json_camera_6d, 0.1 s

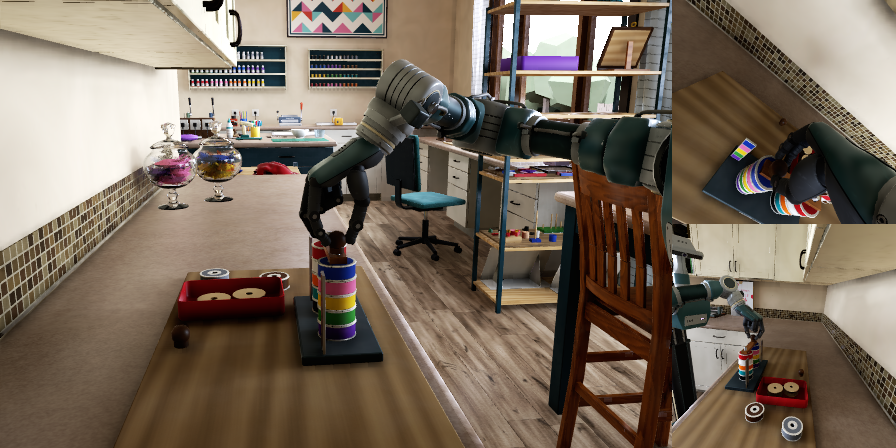R 0 16 810, 0 98 22, -99 3 -13, 19, tips 15 28 124, 24 62 125, 6 61 125, -10 43 56, -22 41 51. Base. Camera 366, 0 -98 -22
{"arm": {"position": [0.000, 0.016, 0.810], "rotation": [0.132, 0.214, -0.968, -0.991, 0.032, -0.128], "gripper": 0.019, "thumb": [0.015, 0.028, 0.124], "index": [0.024, 0.062, 0.125], "middle": [0.006, 0.061, 0.125], "ring": [-0.010, 0.043, 0.056], "little": [-0.022, 0.041, 0.051]}, "base": [0.000, 0.000, 0.000]}

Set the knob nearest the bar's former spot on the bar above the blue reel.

{"arm": {"position": [0.000, 0.015, 0.811], "rotation": [0.132, 0.214, -0.968, -0.991, 0.033, -0.128], "gripper": 0.005, "thumb": [0.014, 0.028, 0.124], "index": [0.024, 0.061, 0.125], "middle": [0.006, 0.060, 0.125], "ring": [-0.010, 0.043, 0.056], "little": [-0.021, 0.041, 0.051]}, "base": [0.000, 0.000, 0.000]}
